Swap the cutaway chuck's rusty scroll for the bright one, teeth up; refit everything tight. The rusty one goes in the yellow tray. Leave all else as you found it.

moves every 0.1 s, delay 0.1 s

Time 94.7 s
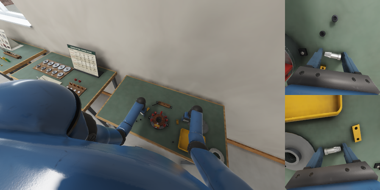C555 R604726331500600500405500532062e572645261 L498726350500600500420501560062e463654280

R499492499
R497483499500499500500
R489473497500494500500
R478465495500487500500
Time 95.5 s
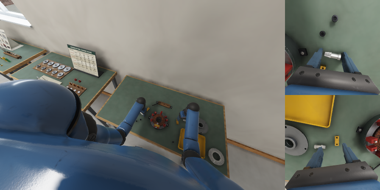C555 R586707327500600501400500495062e564650251 L498726350500600500420500560062e463654280

R443487487499466500500
R442491487500466501485
R441495486500466501500
R441499486499465501489
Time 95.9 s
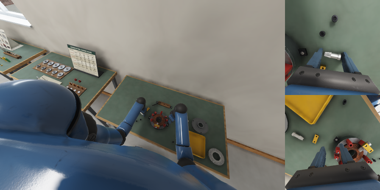C555 R561702321500600501415501447044e556653242 L498726350500600500420500560062e463654280

R441500486499465500500
R444502487500467500497
R458509490500476501500
R474516495500485501500
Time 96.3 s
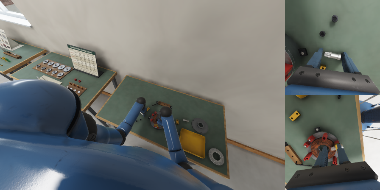C555 R536702315501600500451501413032e552654238 L498726350500600500420500560062e463654280

R488517498
R497513499500498501468
R500507500
hold
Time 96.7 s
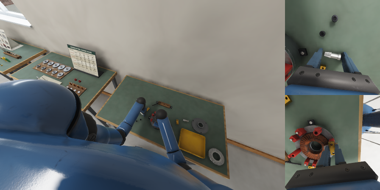C555 R531708314500600500460500408018e550654237 L498726350500600500420500560062e463654280

hold
L500500500
hold
hold
R500498500 L500493500
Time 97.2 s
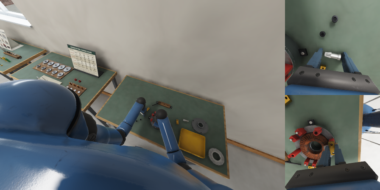C555 R531708315500600500460500408017e551654237 L498726350500600500420500560062e463654280

R500495500 L500484500
R500492500 L501472500
R500491500 L502462498500501501500
R502488501 L505460494500506501500
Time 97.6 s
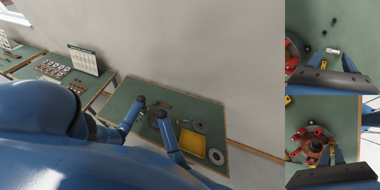C555 R531706314500600500460500409017e550654237 L498716350500600500420500560062e462655279

R506486503500501500500 L510465489500512500500
R519488510500505500500 L517475483500519500500
R533492518500509500500 L523484477500526500500
R544497524500512500500 L531492469499535500500
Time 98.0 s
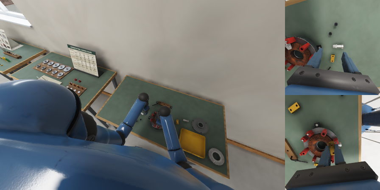C555 R538701318500600500455500411017e551654239 L504703344500600501436500577062e463655277

R550499527500513499500 L538498463499542500500
R551500527500513499500 L540500460500544500500
R551500527500513499500 L540501459500545500500
R550504527500513499500 L538504461499544500500
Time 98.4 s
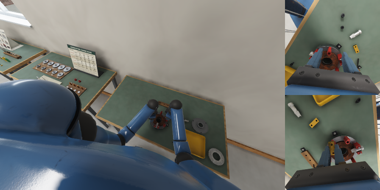C555 R559701329500600500438500421017e555652248 L520702327500600501494499600062e463655273

R549511527500513500500 L534509466499538500500
R546520526501512500500 L521519479500523499500
R542529523501511499500 L508527493500509499500
R531535517500508499500 L501523499
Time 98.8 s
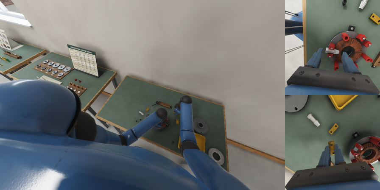C555 R580708341499600500424499435017e562646262 L532708315500600501540500592062e465655272

R520536512500505499500 L500514500
R510530506501503499500 L499506500
R502521501
R499514500
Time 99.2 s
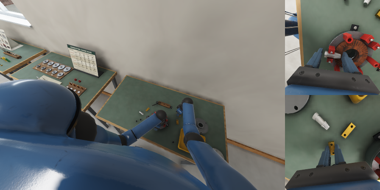C555 R589722345500600500420500440017e568640271 L532713315500600500540500591062e465655271

R498509500500500500515 L500500500500500500460
R499504500 L500500500500500500460
L500500500500500500460
L500500500500500500460
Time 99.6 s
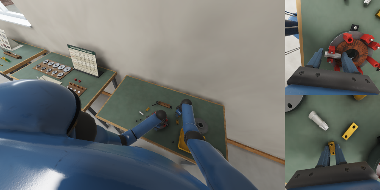C555 R589725345500600500420500440028e568639273 L532713315500600500540500591053e465655272

L500500500500500500460
L500500500500500500490
L500500500500500500490
L500500500500500500490
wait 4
R499492500 L500493500
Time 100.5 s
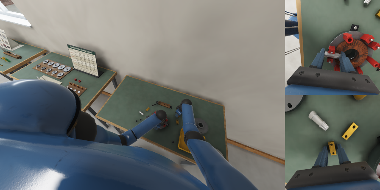C555 R589725345500600500420500440032e568639273 L532713315500600500540500591048e465655272

R498483499 L500485500
R491471497500502500500 L500483500
R481462494500505500500 L500483500
R468460490500509500500 L498483499
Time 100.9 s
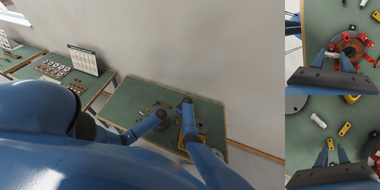C555 R585716344500600500418500442032e566641269 L532708315500600500540500591048e465655271

R457466486500513500494 L495484499500499500500
R449476484500515500500 L482487501500495500500
R444486483500516501488 L468489502500491500500
R441494482499516501500 L455494502500488500500
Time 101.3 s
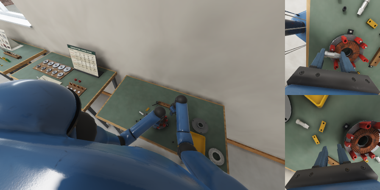C555 R566702339501600501409501459032e559647260 L526701316500600500536500593048e463655271

R442500482499516500490 L447498503500486500500
R448509484500515500500 L447500503500487500500
R457518486500512501500 L454501502500488501500
R476527492500507501500 L469503501500491501500
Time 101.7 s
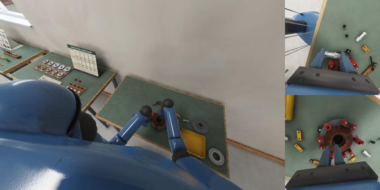C555 R542704331501600500402501482016e552650253 L505700317501600500516500599048e452656261

R493531498 L484504501500495501500
R501526500 L494503501
R501516501500500501522
R500507500 L500500500
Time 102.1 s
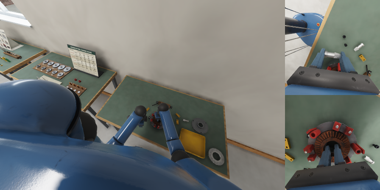C555 R538716330500600500401500486016e550651251 L497702317500600500510500600048e448655256

R499502500
hold
hold
hold
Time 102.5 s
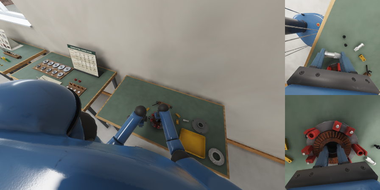C555 R538717330500600500401500486030e550651251 L498702317500600500510500600048e448655256

hold
hold
hold
R500494499
R500487499
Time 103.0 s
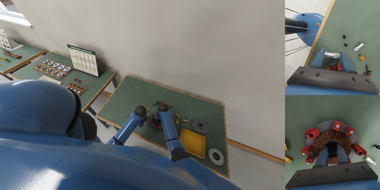C555 R538717330500600500401500486030e550651251 L498702317500600500510500600048e448655256

R500475500
R500468501
R500472500
R500480499
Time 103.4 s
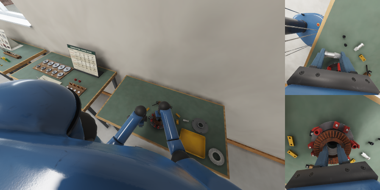C555 R538707330500600500401500486030e550651250 L497702317500600500510500600048e448655256

R501482499
R505481497500502500500
R519484487500507500500
R533490476500512500500
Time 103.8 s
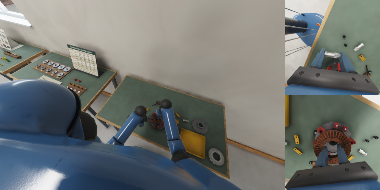C555 R540700328500600500401500488030e550651250 L498702317500600500510500600048e448655256

R544494468500515500500
R550497464500517500500
R551500463500519499500
R550502464500519499500
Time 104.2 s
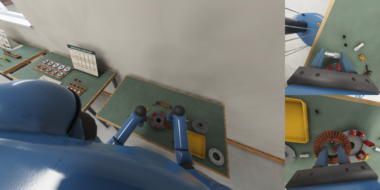C555 R560699314499600500401499512030e555654238 L497702317500600500510500600048e448655256

R550505465500518500500
R549509466500518500500
R549514466500518499500
R548517466499517499500
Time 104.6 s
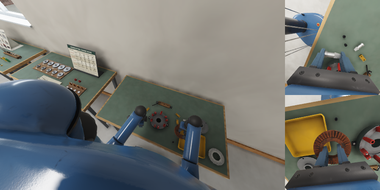C555 R582703299499600501408499540030e555656225 L497702317500600500510500600048e448655256

R546517467499516499500
R541516471500515499500
R528514480500510500500
R514510490500505500500
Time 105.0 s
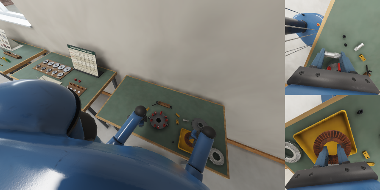C555 R601712285500600500420499560030e553656221 L497702317500600500510500600048e448655256

R505504497
R501499499
R500497500
hold
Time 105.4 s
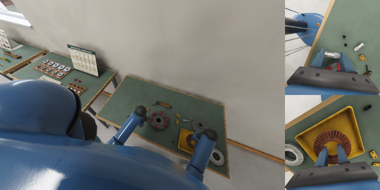C555 R604714284500600500422499562030e553656221 L497702317500600500510500600048e448655256

hold
hold
hold
hold
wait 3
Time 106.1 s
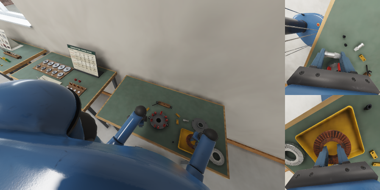C555 R604714284500600500422500562030e553656221 L497702317500600500510500600048e448655256

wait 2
R500502500
R499507500
R499513499
R499516499
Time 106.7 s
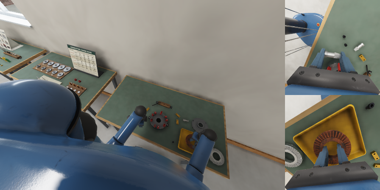C555 R604718284500600500422500562030e554656221 L497702317500600500510500600048e448655256

R500513500
R500508500
R499505500
R499503499500500500490
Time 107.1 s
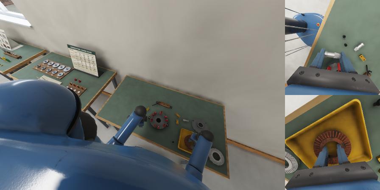C555 R604724284500600500422500562030e554656222 L497702317500600500510500600048e448655256

R499501499500500500490
R499500499500501499490
hold
R500500500500500500490
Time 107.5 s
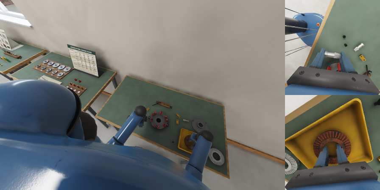C555 R604725284500600500422500563021e554656222 L498702318500600500510500600048e448655256

R500500500500499500496
hold
hold
hold
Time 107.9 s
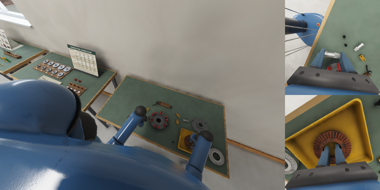C555 R604725284500600500422500562016e554656222 L498702317500600500510500600048e448655256

hold
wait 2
R500492500
R502484499500501500500
R511478494500504500500
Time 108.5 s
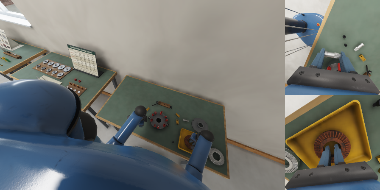C555 R604722284500600500422500562016e554656222 L497702317500600500510500600048e448655256

R523477487500508500500
R538484479500513500500
R549494473500516500500
R554499471499518500500
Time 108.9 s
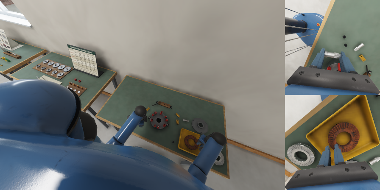C555 R617715277500600501432500573016e556656223 L498702318500600500510500600048e448655256

R554499471499518500500
R551498472499517500500
R545499475500515500500
R533499482500511499500
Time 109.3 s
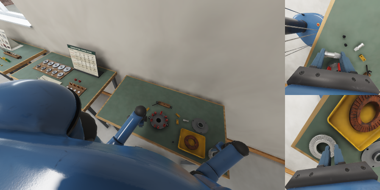C555 R639714264499600500454499589016e566655228 L497702317500600500510500600048e448655256

R521499489499507499500
R510499495
hold
R499500500
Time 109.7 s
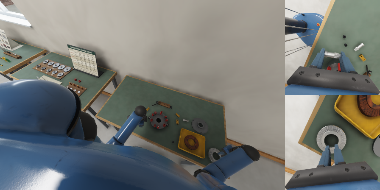C555 R647714260500600500462500592016e573653230 L497702318500600500510500600048e448655256

hold
hold
hold
R497506498
R494514496
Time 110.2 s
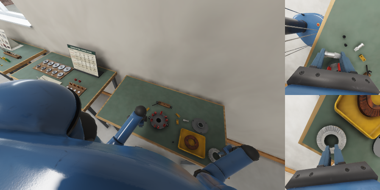C555 R647714260500600500462500592016e573653230 L498702318500600500510500600048e448655256

R494518496
R496519498
R498518499
R499514499500501500522
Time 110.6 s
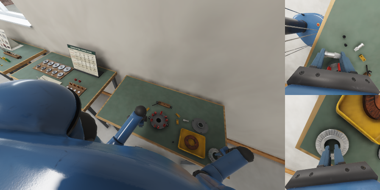C555 R645721259500600500462500592016e572654229 L498702318500600500510500600048e448655256

R500508500
hold
R500500500
hold
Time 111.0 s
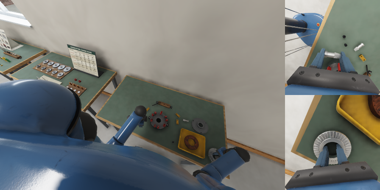C555 R645726258500600500463500593030e572654229 L497702317500600500510500600048e448655256

hold
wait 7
R498491500
R497482501500499500500
R492468507501496499500
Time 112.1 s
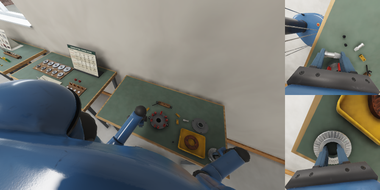C555 R644725258499600500462500593030e571654229 L497702317500600500510500600048e448655256

R481461513501493500500
R466467522500489500500
R455477529500485500500
R450484533500482500500
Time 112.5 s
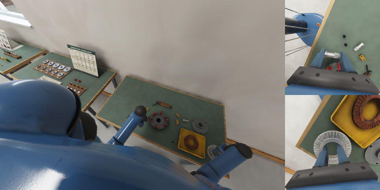C555 R636712264500600500453500588030e564655227 L497702318500600500510500600048e447655256

R449487534500481500500
R449488534500482500500
R449488534500482500500
R449488534501482500500
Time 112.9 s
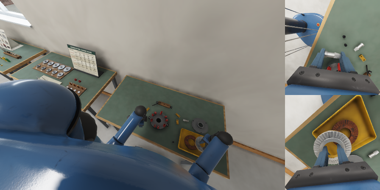C555 R614706279500600499430501572031e556656224 L497702317500600500510500600048e448655256

R448488534501482500500
R448488534500482501500
R449488535500481501500
R449489535501481500500
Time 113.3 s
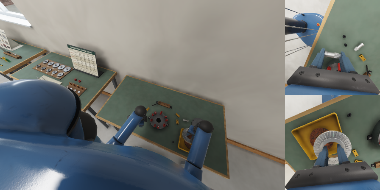C555 R591702294500600499413501550031e555656224 L497702317500600500510500600048e448655256

R448491535501482500500
R448492535500482501500
R448494535500481501500
R447496535501481500500
